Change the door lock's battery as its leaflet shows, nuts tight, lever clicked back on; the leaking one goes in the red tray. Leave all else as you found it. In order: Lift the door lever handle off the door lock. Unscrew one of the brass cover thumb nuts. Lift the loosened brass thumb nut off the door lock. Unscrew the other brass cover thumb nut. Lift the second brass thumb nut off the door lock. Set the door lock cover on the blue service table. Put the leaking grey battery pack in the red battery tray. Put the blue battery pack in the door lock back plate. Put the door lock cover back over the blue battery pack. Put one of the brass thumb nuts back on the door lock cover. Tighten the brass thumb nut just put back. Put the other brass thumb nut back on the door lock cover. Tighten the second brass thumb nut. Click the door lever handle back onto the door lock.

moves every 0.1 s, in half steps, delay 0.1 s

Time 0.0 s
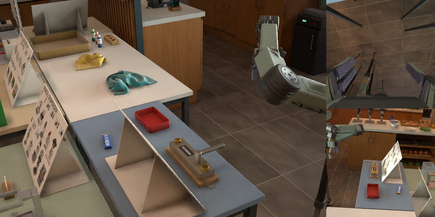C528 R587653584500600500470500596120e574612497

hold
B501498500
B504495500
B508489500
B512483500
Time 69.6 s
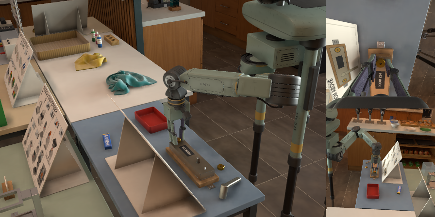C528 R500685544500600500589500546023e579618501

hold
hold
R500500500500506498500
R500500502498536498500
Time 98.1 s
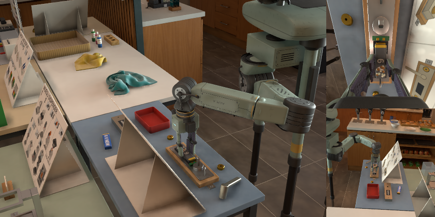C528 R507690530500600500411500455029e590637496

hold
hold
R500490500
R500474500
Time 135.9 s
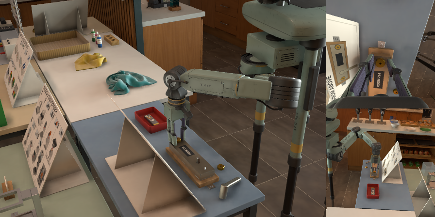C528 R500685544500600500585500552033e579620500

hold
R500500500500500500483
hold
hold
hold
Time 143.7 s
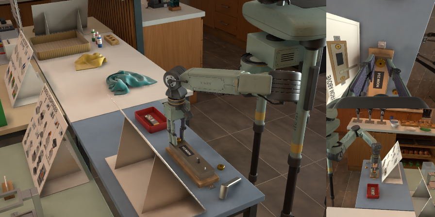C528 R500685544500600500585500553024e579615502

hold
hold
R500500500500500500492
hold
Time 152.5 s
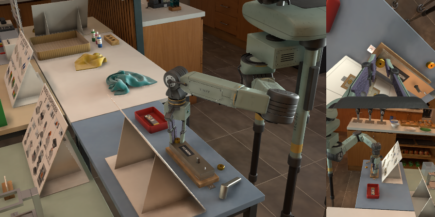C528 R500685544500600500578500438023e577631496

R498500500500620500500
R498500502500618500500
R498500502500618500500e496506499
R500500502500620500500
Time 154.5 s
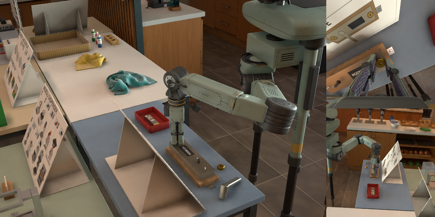C528 R500685544500600500513500599023e575638495

hold
hold
R500500500500498498510
hold
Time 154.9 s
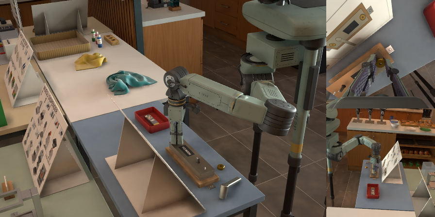C528 R500685544500600500518500598024e575638495

hold
hold
R500500500500494500500
R500500500500462500500
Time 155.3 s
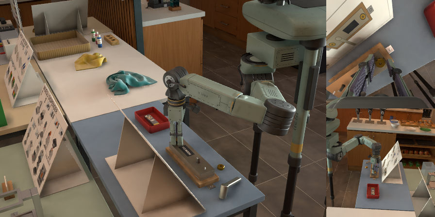C528 R500685544500600500516500599033e575638495

R500500500500426500500
R500500500500400500500
R502500500500386500500e513458508
R502500500500382500500
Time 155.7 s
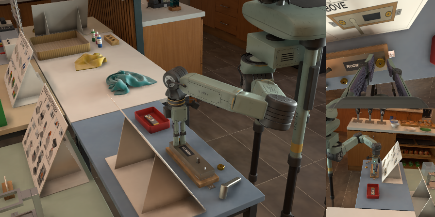C528 R500685544501600500452500588033e576632496

R500498500500378502500
R498498500500380502500
R500500498500378500500
R500500500500382500500e503472508
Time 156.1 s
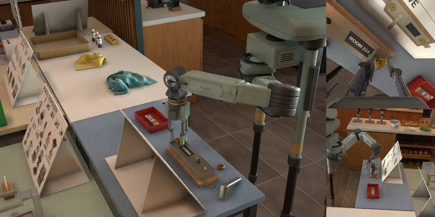C528 R500685544500600500402500519033e578623499

R500500500500378500500e502490502
R500500500500380502500
R500500500500380500500e502502498
R500500500500380500500e502502498
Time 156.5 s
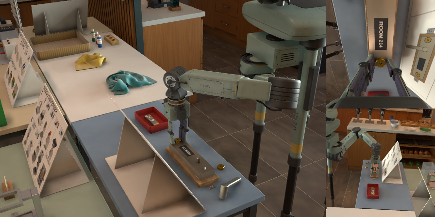C528 R500685544500600499423500437033e578620500

R500500500502380500500e501510496
R500500498500380500500e504492503
R500500500500382500500e500502500
R500500500500380500500e500496502
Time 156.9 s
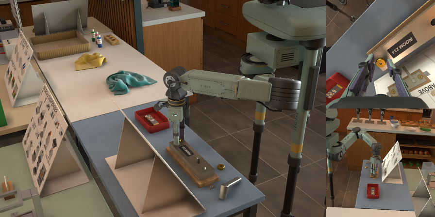C528 R500685544500600500500500400033e579620500

R500500500500380500500e498506498
R502500500498378500500e500498500
R500500502500378500500e498508498
R500500500500380500500e502498500
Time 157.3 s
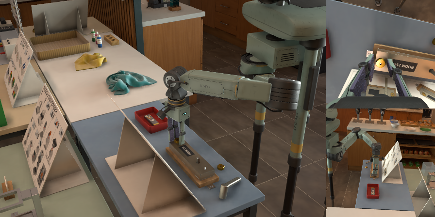C528 R500685544500600500577500436033e579621499

R500500500500382500500e500500500
R500500500500382500500e500496502
R500500500500382500500
R500500500500396500500e503482506
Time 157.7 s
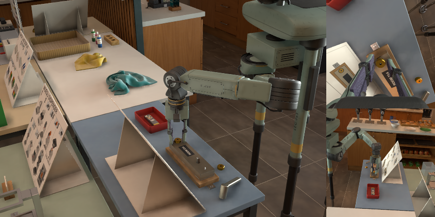C528 R500685544500600500598500518033e579618500

R500500500500420500500e498508498
R500500500500452500500
R500500500500482500500
hold
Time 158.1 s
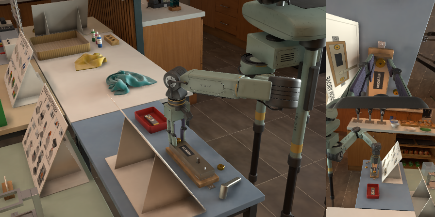C528 R500685544500600500585500553033e579619500

R500500500500500500500
R498500500500500500483
hold
R500500500
hold
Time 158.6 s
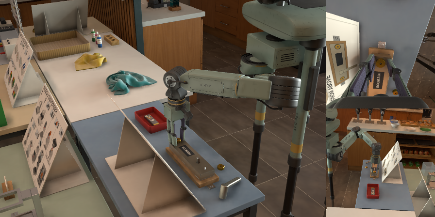C528 R500685544500600500585500553027e579619500

hold
hold
hold
hold
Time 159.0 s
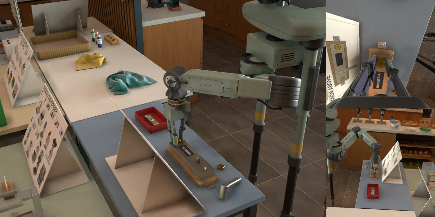C528 R500685544500600500585500553023e579619500

R500500500500506500500
R500500500500538500500e497522492
R500500500500574500500
R500500500500600500500
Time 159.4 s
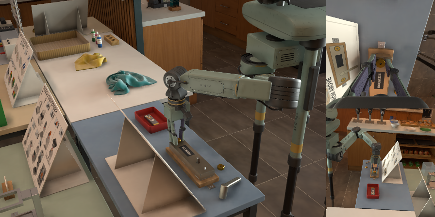C528 R500685544500600500593500537023e578623499

R500500500500612500500
R500500500500618500500
R500500500500622500500e489544491
R500500500500620500500
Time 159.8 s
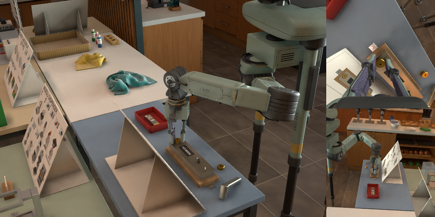C528 R500685544500600500590500457023e577631497

R500500500500618500500
R500500500500620500500
R500500500500620500500e496510499
R500500502500620500500e498502500
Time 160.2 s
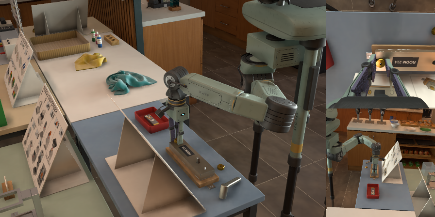C528 R500685544500600500524500403023e576637496

R500500502500618500500
R500500502500618500500e498496502
R500500502500622500500
R500502502500622500500e494506501
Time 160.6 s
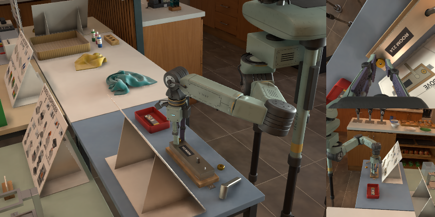C528 R500685544500600500442500419023e575638495

R500502502500620500500e500492502
R500502502500620500500
R500502502500618500500e502496500
R500502502500620500500e500492502
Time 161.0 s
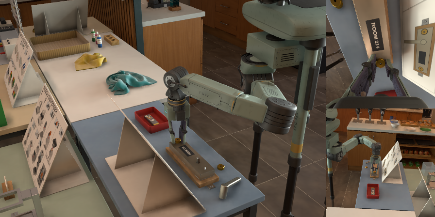C528 R500685544500600500400500492023e575637496

R502502502500622500500
R500502500500622500500e500502500
R500502500500622498490e498492502
R500500500498622500500
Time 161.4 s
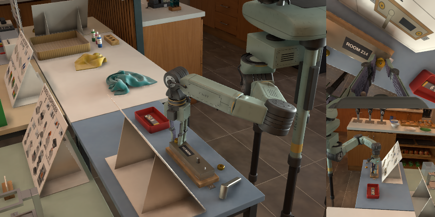C528 R500685544500600500430500572024e575637496

R500500500500616500500e502496500
R500500500500604500500
R500500500500586500500e496502501
R500500500500550500500
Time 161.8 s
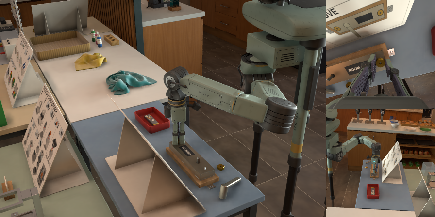C528 R500685544500600500501500600023e575638495

hold
hold
hold
R500500500500510500500
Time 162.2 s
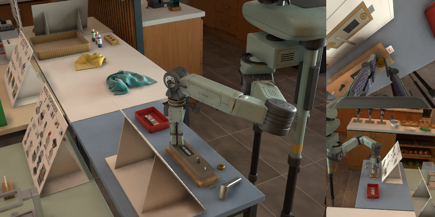C528 R500685544500600500516500599023e575638495

R500500500500518500500
R500500500500520500500
R500500500500516500500
hold
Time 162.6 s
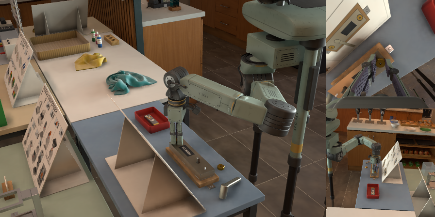C528 R500685544500600500526500597023e575639495

R500500500500506500500
hold
hold
R500500500500502500515
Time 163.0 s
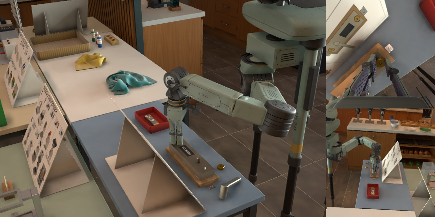C528 R500685544500600500528500596023e575639495

hold
hold
hold
R500498500
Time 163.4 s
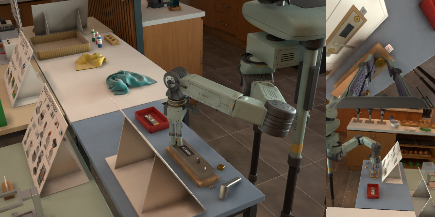C528 R500685544500600500529500596038e575639495

R500480500
R502462498500494500500
R515454490500460500500
R529458480500422500500
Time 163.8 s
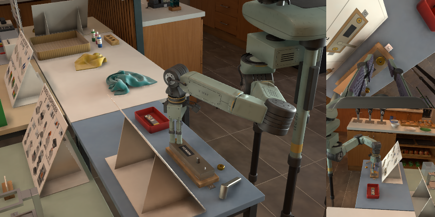C528 R501680544500600500524500597038e577635496

R538474471500400500500
R543488467500388500500e571456513
R545496467500386500500e574456518
R542498469500386500500e572458521
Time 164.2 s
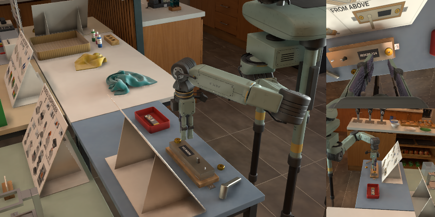C528 R509675537499600500452500588038e591626498

R542500469500386500500e569462525
R542500469502386500500e567462529
R545500467502384500500e569466531
R545500467500386500500e558492522
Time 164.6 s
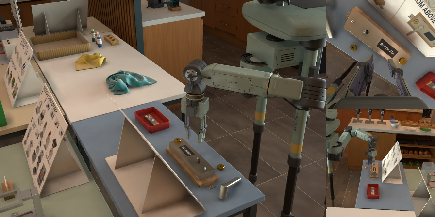C528 R518675531500600500403500522038e606618504

R542500469500386498500e552496521
R542500469500386500500e552506519
R545500467500384500500e553500525
R545502467500384500500e553494529
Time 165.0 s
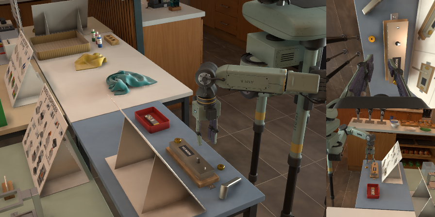C528 R527675524500600500418500443038e618619509

R540508469500386500500e547502524
R538518471500388500500e543496528
R533536476500400500500e534510519
R524550483500418498500e522528503
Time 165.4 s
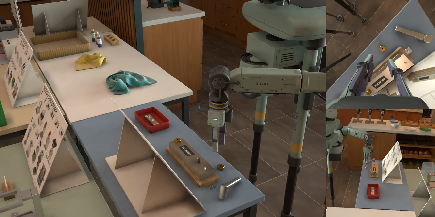C528 R535678517500600500486500401038e627619514

R511546493500450500500e509528495
R502534498500474500500
R500518500
R500506500500498500500
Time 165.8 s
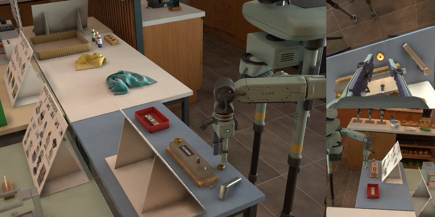C528 R538687516500600500519500402038e628623513

R500500500
hold
hold
R500512500
R500524502
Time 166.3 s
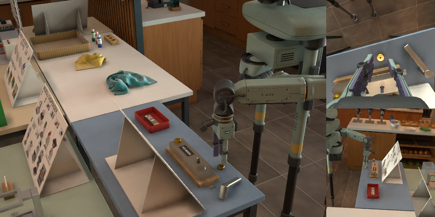C528 R538687516500600500520500402038e628623513

R500536502
R500540500
R500534500
R500524500
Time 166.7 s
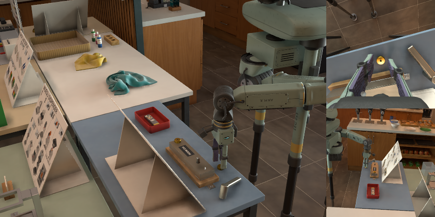C528 R538695516500600500519500402038e628627511

hold
hold
hold
R500500500498500500479
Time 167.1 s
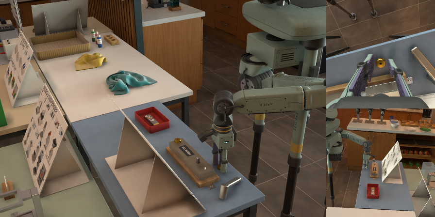C528 R538697516500600500519500402038e627627511

hold
R500500500500500500500
hold
R500500500
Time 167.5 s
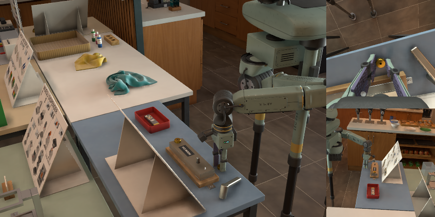C528 R538697516500600500519500402024e627627511

hold
hold
R500500500500500500492
R500492500500494500500
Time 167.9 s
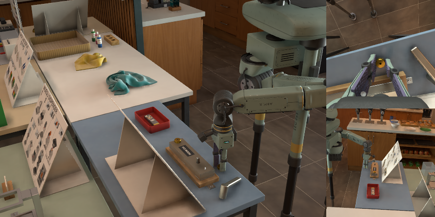C528 R538697516500600500520500402023e627627511

R500478500500482500500
R498456500500460500500
R496432497500434500500
R493422491500414500500e495468509
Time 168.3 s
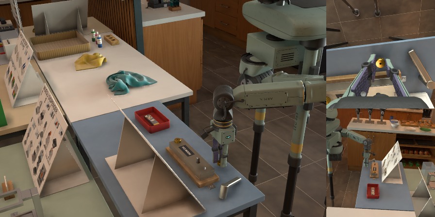C528 R537688516500600499546500411023e627620514

R486434484500402500500e487498492
R477454479502396500500e477496487
R473472474502394500500e470492486
R470484470500392500500e468494484
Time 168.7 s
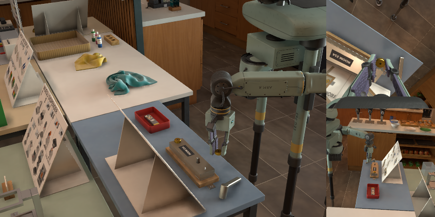C528 R533677512500600500594500467023e623618512

R468494466498394500500e467510477
R466500465498394500500e464496483
R464504465500394500500e466502481
R468508468500398502500e468500486
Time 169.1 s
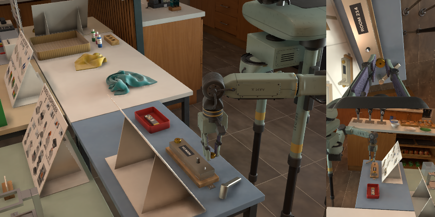C528 R526676505501600500591499542023e616619508

R471516472498404502500e473494490
R480520481498426500500
R491522493500456500500
R498518498500480502500
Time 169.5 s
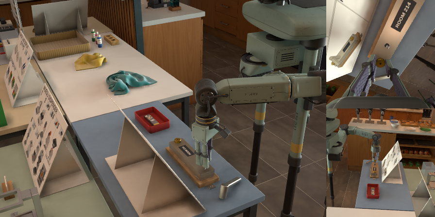C528 R521681501501600500556499583023e611617506

R500508500500494502500
hold
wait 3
R502500500
R502502500
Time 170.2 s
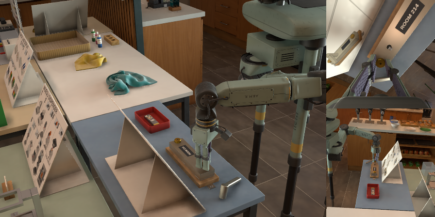C528 R521682501500600500554500584023e612618506

R500506500
R500512500
R500514500
R500514500
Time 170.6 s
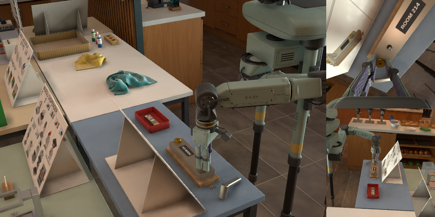C528 R522683501500600500554500584023e612619506

R500508500
hold
hold
R500504500498536500500
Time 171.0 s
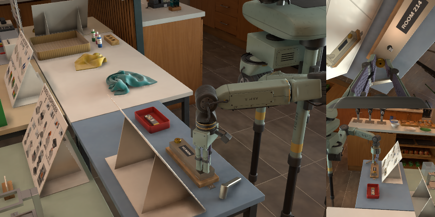C528 R522684501500600500554500584023e612619506

R500504500498576500500
R500504498500602500500
R500504498500614500500
R500504498500622500500e500542488
